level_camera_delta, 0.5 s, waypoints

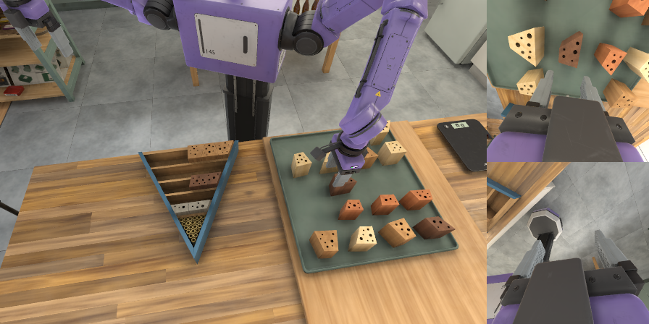R -525 437 673, 0 100 0, -95 0 30, 94. L 255 649 401, 0 100 1, 13 1 -99, 52. Base. Camera 787, 0 83 56, 100 0 0

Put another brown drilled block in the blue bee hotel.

R502499500500500500500 L534510509499490500500
